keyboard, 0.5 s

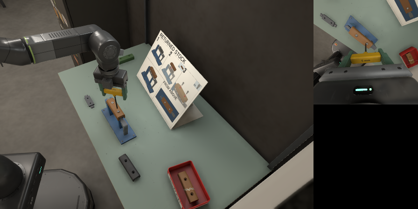R -152 619 544, 0 100 0, 97 0 -23, 75. Base. Camera 865, 2 78 63, 100 -2 0

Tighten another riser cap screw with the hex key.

> d4 f3 s6 q60 x10
